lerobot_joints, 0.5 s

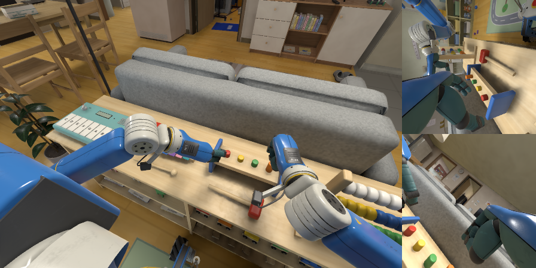R joints 29 42 -50 144 -12 -80 61, 486 -44 193, 58 16 -80, 77 21 60, 0, tips 21 43 81, 18 44 123, 7 43 74. L joints 6 53 -13 145 56 -60 -52, 442 134 162, 71 -4 -71, 5 100 0, 63, tips 15 -8 124, 21 -86 126, 4 -86 125. Torso joints 374. Camera 133 30 587, 63 25 -73, 37 -93 0
{"right_j1.pos": 29.2, "right_j2.pos": 42.2, "right_j3.pos": -49.8, "right_j4.pos": 144.1, "right_j5.pos": -11.8, "right_j6.pos": -79.6, "right_j7.pos": 61.1, "right_grip.pos": 0, "right_thumb_x.pos": 20.7, "right_thumb_y.pos": 43.3, "right_thumb_z.pos": 80.7, "right_index_x.pos": 18.1, "right_index_y.pos": 44.5, "right_index_z.pos": 123.3, "right_middle_x.pos": 6.6, "right_middle_y.pos": 43.2, "right_middle_z.pos": 74.1, "left_j1.pos": 6.5, "left_j2.pos": 53.5, "left_j3.pos": -13.4, "left_j4.pos": 144.9, "left_j5.pos": 56.1, "left_j6.pos": -60.5, "left_j7.pos": -51.7, "left_grip.pos": 65, "left_thumb_x.pos": 15.0, "left_thumb_y.pos": -7.9, "left_thumb_z.pos": 124.2, "left_index_x.pos": 20.7, "left_index_y.pos": -85.6, "left_index_z.pos": 125.5, "left_middle_x.pos": 4.5, "left_middle_y.pos": -85.6, "left_middle_z.pos": 124.9, "t1.pos": 373.5}

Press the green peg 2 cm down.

{"right_j1.pos": 29.1, "right_j2.pos": 42.3, "right_j3.pos": -49.7, "right_j4.pos": 144.5, "right_j5.pos": -11.8, "right_j6.pos": -79.9, "right_j7.pos": 61.0, "right_grip.pos": 0, "right_thumb_x.pos": 21.1, "right_thumb_y.pos": 43.9, "right_thumb_z.pos": 81.0, "right_index_x.pos": 17.6, "right_index_y.pos": 46.5, "right_index_z.pos": 123.6, "right_middle_x.pos": 6.6, "right_middle_y.pos": 43.2, "right_middle_z.pos": 74.0, "left_j1.pos": 6.5, "left_j2.pos": 53.5, "left_j3.pos": -13.4, "left_j4.pos": 144.9, "left_j5.pos": 56.0, "left_j6.pos": -60.5, "left_j7.pos": -51.7, "left_grip.pos": 66, "left_thumb_x.pos": 15.1, "left_thumb_y.pos": -8.0, "left_thumb_z.pos": 124.2, "left_index_x.pos": 20.7, "left_index_y.pos": -85.7, "left_index_z.pos": 125.5, "left_middle_x.pos": 4.5, "left_middle_y.pos": -85.8, "left_middle_z.pos": 124.9, "t1.pos": 373.5}
